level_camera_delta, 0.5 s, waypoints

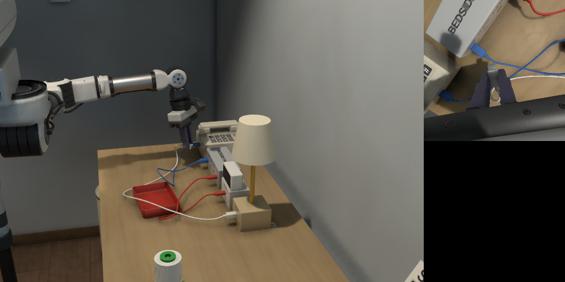R -78 651 1542, 15 99 -7, -44 0 -90, 15. Base. Camera 1494, 0 38 92, 100 0 0

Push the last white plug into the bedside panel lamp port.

R521516488500446499491 B500500500
